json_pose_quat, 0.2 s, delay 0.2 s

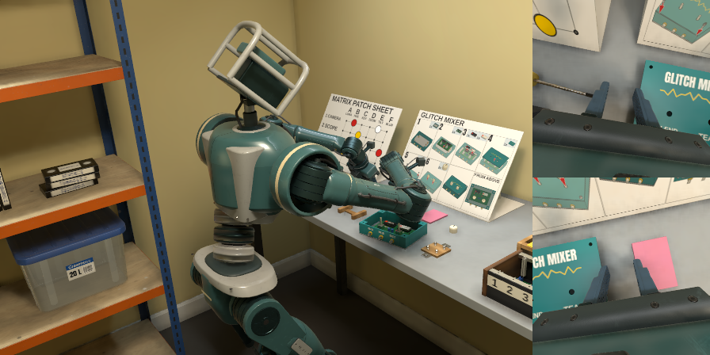R 606 -55 26, 51 -7 -85, 1 -100 9, 39. L 602 171 30, 50 11 -86, 2 -99 -11, 39. Base. Camera -654 -1226 828, 47 80 -37, 84 -53 -9
{"right": {"position": [0.606, -0.055, 0.026], "rotation": [0.042, 0.963, 0.018, 0.267], "gripper": 0.039}, "left": {"position": [0.602, 0.171, 0.030], "rotation": [0.056, -0.964, 0.005, -0.260], "gripper": 0.039}, "base": [0.000, 0.000, 0.000]}

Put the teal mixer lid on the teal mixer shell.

{"right": {"position": [0.602, -0.057, 0.058], "rotation": [0.039, 0.963, 0.019, 0.267], "gripper": 0.040}, "left": {"position": [0.599, 0.165, 0.062], "rotation": [0.053, -0.964, 0.007, -0.260], "gripper": 0.040}}
